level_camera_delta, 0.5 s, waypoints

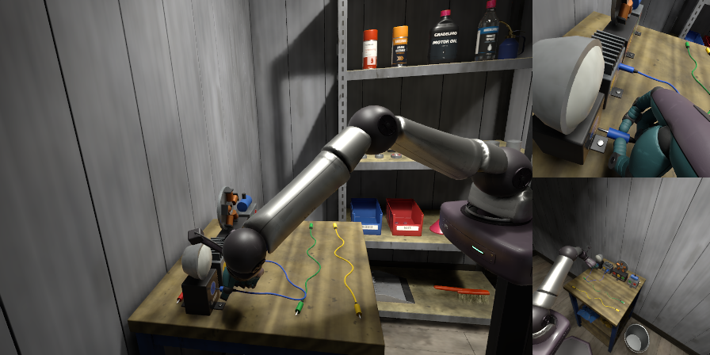R -119 459 632, -38 92 11, 26 -1 96, 1, tips 18 35 106, 19 56 108, 6 45 63, -10 43 56, -22 42 51. Base. Camera 498, -2 29 96, 100 7 0

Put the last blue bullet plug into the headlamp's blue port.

R491499501499501498499t501509495i502491495m500499501r500500500l500500500 B500500500
